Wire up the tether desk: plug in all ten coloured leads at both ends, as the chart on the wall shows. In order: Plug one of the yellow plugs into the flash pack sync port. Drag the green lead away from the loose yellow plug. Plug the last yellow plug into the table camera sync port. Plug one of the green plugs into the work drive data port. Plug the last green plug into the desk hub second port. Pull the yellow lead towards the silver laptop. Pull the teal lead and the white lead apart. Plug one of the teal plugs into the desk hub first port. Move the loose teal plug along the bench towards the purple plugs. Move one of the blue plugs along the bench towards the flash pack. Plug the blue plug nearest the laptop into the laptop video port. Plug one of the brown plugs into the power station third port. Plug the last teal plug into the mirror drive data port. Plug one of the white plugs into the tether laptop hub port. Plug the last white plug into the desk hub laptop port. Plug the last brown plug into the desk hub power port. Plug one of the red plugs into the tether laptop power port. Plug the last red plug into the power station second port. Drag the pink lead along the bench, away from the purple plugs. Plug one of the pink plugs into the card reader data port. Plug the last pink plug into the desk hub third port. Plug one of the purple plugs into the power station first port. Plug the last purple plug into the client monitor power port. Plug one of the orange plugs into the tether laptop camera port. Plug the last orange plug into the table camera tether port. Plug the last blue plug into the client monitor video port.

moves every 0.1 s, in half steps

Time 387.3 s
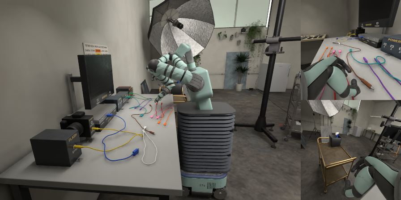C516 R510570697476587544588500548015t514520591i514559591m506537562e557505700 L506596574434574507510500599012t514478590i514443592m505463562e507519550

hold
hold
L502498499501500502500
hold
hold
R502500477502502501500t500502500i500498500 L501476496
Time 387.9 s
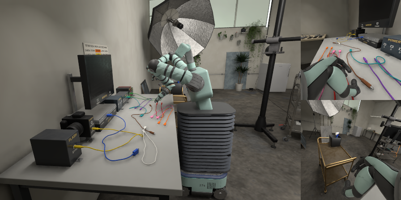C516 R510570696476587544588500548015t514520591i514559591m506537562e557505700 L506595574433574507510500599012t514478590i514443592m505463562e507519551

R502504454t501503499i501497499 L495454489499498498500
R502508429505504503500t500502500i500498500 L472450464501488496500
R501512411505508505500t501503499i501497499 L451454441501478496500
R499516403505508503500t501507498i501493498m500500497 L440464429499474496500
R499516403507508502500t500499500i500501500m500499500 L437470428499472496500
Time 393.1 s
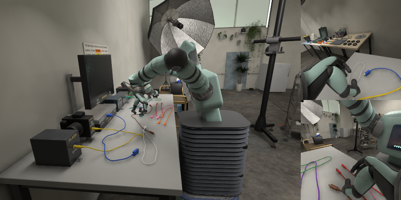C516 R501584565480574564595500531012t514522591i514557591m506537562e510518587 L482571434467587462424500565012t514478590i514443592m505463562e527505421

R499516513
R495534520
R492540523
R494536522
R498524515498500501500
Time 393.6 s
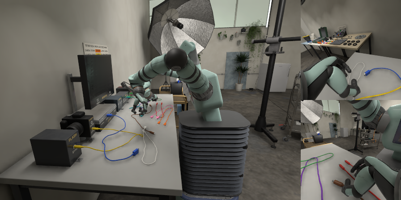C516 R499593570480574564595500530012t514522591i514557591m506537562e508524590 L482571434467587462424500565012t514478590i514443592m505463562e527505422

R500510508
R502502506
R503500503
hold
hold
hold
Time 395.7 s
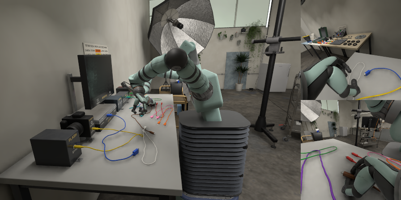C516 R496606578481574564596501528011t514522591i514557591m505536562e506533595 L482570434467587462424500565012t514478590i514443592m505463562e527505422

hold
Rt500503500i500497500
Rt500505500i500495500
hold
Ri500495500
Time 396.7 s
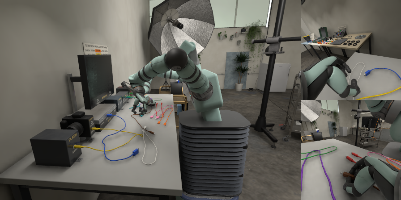C516 R496606578481574564596501528001t515528590i516548592m505536562e506533595 L482570434467587462424500565012t514478590i514443592m505463562e527505422

Rt503522486i504480484m500500497
Rt502518489i504483488
Rt502516491i504484490m500500497
Rt501512494i502488493
Rt501511495i502489494m500500497
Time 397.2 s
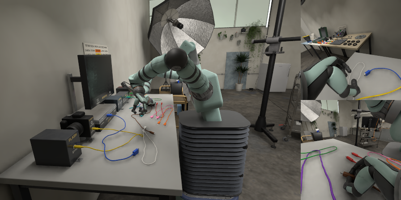C516 R496606578481574564596501528000t515529590i516547592m505536558e506533595 L482570434467587462424500565012t514478590i514443592m505463562e527505422

Ri502488493
R502496501m500500497
R502484501
R502466501500498500500
R502442501498486499500t501512494m500501498
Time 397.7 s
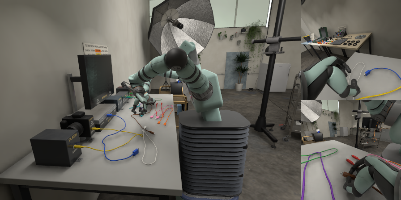C516 R496601578479574563595500531000t515529590i517547592m505536554e507531595 L482570434467587462424500565012t514478590i514443592m505463562e527505422

R501426502498474499500
R490434501498470499500t502513493i502487492
R477450498498466499500t502515491i502485490
R462468496498464499500t502514492i502486491m500501499
R451484495497464497500t502512494i503489493
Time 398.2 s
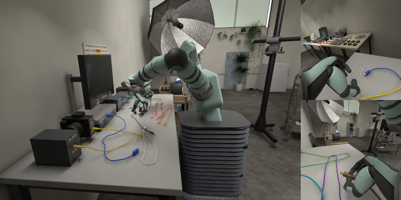C516 R489588577462577552581500559001t514529590i516547592m505538552e512515593 L482570434467587462424500565012t514478590i514443592m505463562e527505422

R447496496497464497500t502513493i502488492
R449502495498464499500t502515492i503485491
R449504495498462499500t503518490i504484489e497506497
R449506495497462497500t503520488i504482487
R447508496497464497500t504522485i505480484
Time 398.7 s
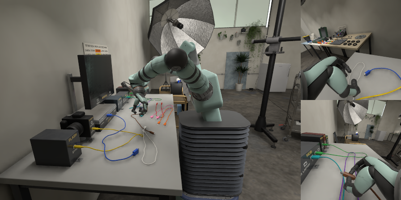C516 R473589575450580534555499583001t514529590i515547592m505538552e512514590 L482570434467587462424500565012t514478590i514443592m505463562e527505422

R447508496498464499500t504524483i506478482
R448508493498462499500
R447506496497462497500
R445506496497464497500
R447508496498466499500
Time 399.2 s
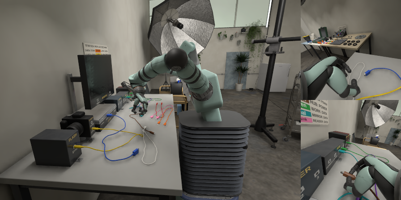C516 R457592572445582514524499597001t514529591i515547592m505538552e511516592 L482570434467587462424500565012t514478590i514443592m505463562e527505421

R451508495498474499500
R460506496498486501500
R474502497
R487500499500498500500
R496500501t503521485i505480483
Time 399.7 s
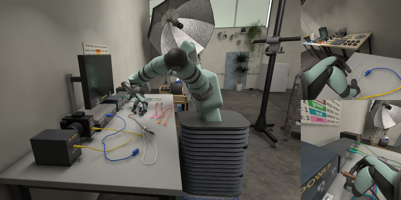C516 R449594571444583509514499599001t514529591i515547592m505538552e510519591 L482570434467587462424500565012t514478590i514443592m505463562e527505421

R501498502t502517489i504483487
R501498502t502513492i503486491m500500499
Rt501511494i502488493
hold
Rm500500501
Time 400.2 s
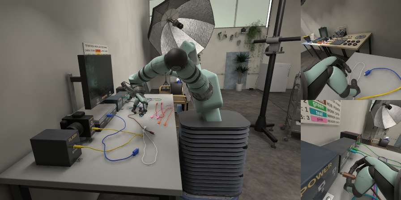C516 R448594571444583508514500599001t514528591i517546592m505538551e510520591 L482570434467587462424500565012t514478590i514443592m505463562e527505421

R502496501
hold
hold
hold
R496498501499504502500
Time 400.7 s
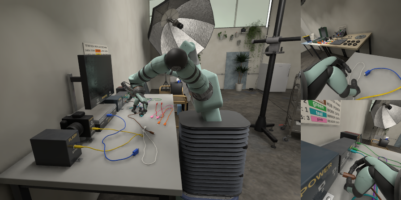C516 R448594571444582509515500599001t513528591i517546592m505538552e510519591 L482570434467587462424500565012t514478590i514443592m505463562e527505421

R490498503499510502500
R488498501501512502500
R488498501501510504500t503514492i501488492
R492496502t503516491i501486490
R495496503t503512493i501489493
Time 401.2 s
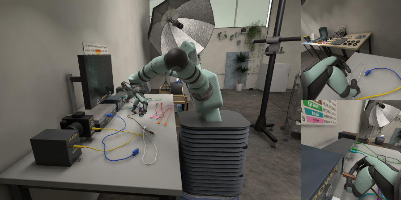C516 R444594571443581513523500597001t513528591i516546592m505538552e508522588 L482571434467587462424500565012t514478590i514443592m505463562e527505421

R495498503
R494498502500502500500
R492496502500506500500
R492494502498508501500
Rt504515492i503487491
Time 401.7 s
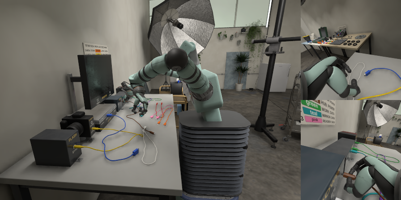C516 R443594571444581515527501596001t513528590i516546592m505538552e508524586 L482570434467587462424500565012t514478590i514443592m505463562e527505421

R497498503t504517490i503485489
Rt505519489i504483488
Rt505521487i504481486
Rt506524484i505479483
R499498504500496500500
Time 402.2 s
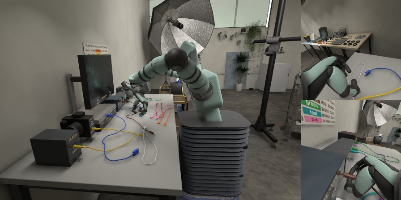C516 R443594571444581515526501597001t513528590i516546592m505538552e508524586 L482570434467587462424500565012t514478590i514443592m505463562e527505422

R497500505500494500500
R495498505t506524483i505479482
R493498504500502500500
R491498505500506500500
R488498503500506500500
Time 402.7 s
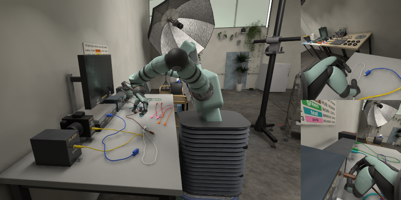C516 R442594571444581515526500596001t512529590i516546592m505538552e508524586 L482570434467587462424500565012t514478590i514443592m505463562e527505422

R487498506500504500500
R487498506501504502500
R489498505
R489496505
hold
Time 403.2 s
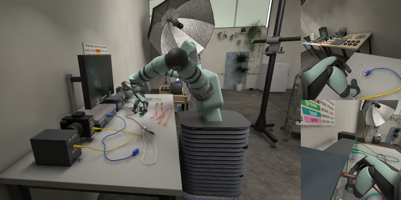C516 R441594571444581517529500596001t511529590i515547592m505538552e507526584 L483570434467587462424500565012t514478590i514443592m505463562e527505422

hold
hold
R493498504t504513493i503487492
R497498505t500499500i500499500
R501498504i500501500
R502498501t501498500i500502500
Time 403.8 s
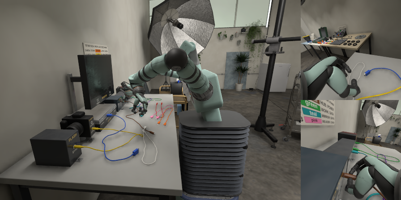C516 R441594572444581517528500596003t510528590i515548592m505538552e507525584 L482571434467587462424500565012t514478590i514443592m505463562e527505422

R504498501t501498500i500502500
R509494502t501497500i500502500
R517484502t501494500i499508499m500499504
R527474499t502496500i499507499m500499505
R544458488500494500500t502499501i499504500m500500505
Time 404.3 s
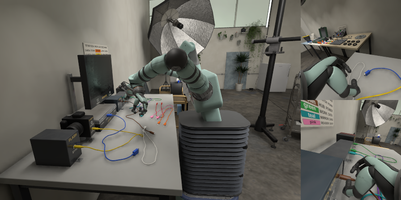C516 R445590571444581516528500596011t513522590i514556591m505537556e509522586 L482570434467587462424500565012t514478590i514443592m505463562e527505421

R556450479499488498500m500500505
R551462474499480498500t501501500m500500504
R537478469500470500500m500499504
R527488468500466500500m500500502e507488517
R522494467499466498500m500500501
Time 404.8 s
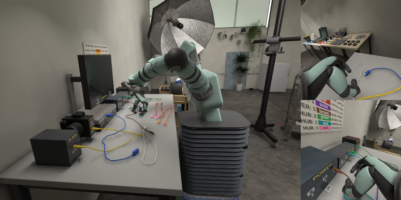C516 R455583562441581501502500600010t514523590i514556592m505537562e514511590 L482570434467587462424500565012t514478590i514443592m505463562e527505422

R522498467499468498500m500500501
R522496465500468500500
R522496465500466500500
R521498463500466500500
R519498464500466500500 L502496501
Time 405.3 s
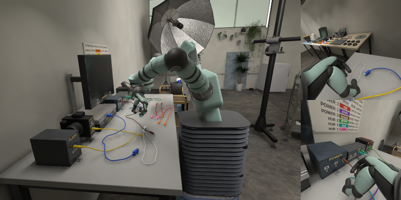C516 R461583550444581483470499596010t514524590i514556592m505537562e515508592 L482570434467587462424500565012t514478590i514443592m505463562e527505422

R520498466499466498500
R520498466499466498500
R520498466500466500500
R519498464498466501500
R519498464498466501500
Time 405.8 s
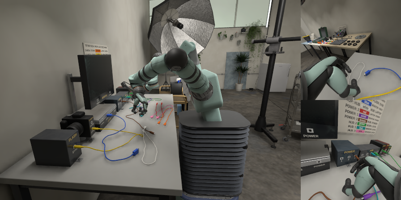C516 R466583539453581466441500581010t514524590i514556592m505537562e516508594 L482570434467587462424500565012t514478590i514443592m505463562e527505422

R520498466500466500500
R518498466500466500500
R517498464500466500500
R519498464500466500500
R519498464499466498500
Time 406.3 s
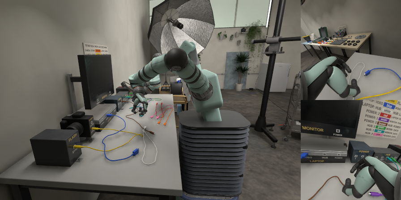C516 R471584528467582453418499557010t514524590i514556592m505537562e516508596 L482570434467587462424500565012t514478590i514443592m505463562e527505422

R519498464499468498500
R516498469498474501500
R513498478498482501500
R508498490
hold
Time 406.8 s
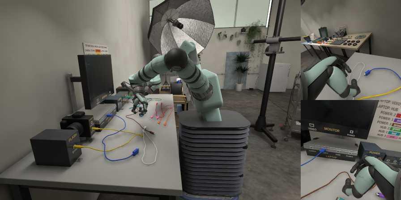C516 R474584522475582448409500542010t514524590i514556592m505537562e515510596 L482570434467587462424500565012t514478590i514443592m505463562e527505422

R502496501500498500500
hold
hold
B499499500
B494493500
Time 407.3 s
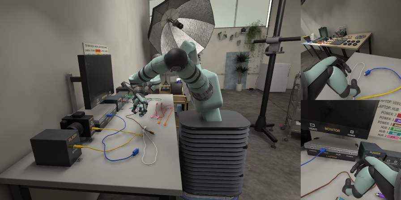C516 R474584522476582448409500542010t514524590i514556592m505537562e515510597 L482571434467587462424500565012t514478590i514443592m505463562e527505422

B484482500
B476473500
B475471500
B480476500
R495502495500500500500 B489487500
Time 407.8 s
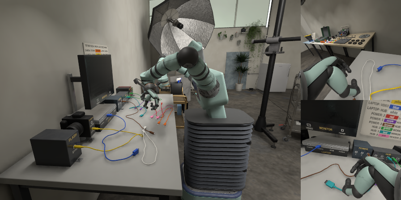C516 R489583535475581447409499542010t514524590i514556592m505537562e527510608 L497569448467586462424500565012t514478590i514443592m505463562e540505433

hold
hold
hold
hold
hold
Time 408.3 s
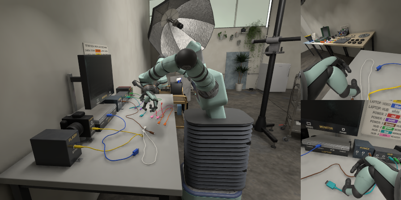C516 R487584534476582448409499542010t514524590i514556592m505537562e528510609 L495570446467587462424500565012t514478590i514443592m505463562e540505434

hold
R500500500
hold
hold
R500514492t500498500i500501499
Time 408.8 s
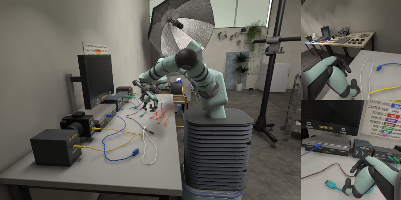C516 R487585533476582448409500542010t514523590i514556592m505537562e528510609 L495571446467587462424500565012t514478590i514443592m505463562e540505434

R495532483t500496500i500503499
R492540479i500503500
R491534482
R494522487
R500510494500500500500
